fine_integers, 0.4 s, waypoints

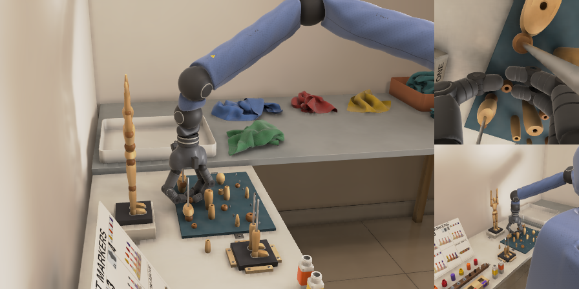R 863 -141 15, 1 1 -100, -69 -72 -1, 7, tips 0 -17 158, 15 7 159, -15 18 161. Camera 471 1027 709, 23 -89 -39, -97 -26 2
86341,-14086,1512,-29048,11702,-107,666,0,-1655,15788,1517,748,15895,-1517,1775,16056

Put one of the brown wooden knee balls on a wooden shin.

85648,-13775,8582,-29054,11711,-98,0,0,-1453,15701,1517,733,15901,-1517,1258,15815
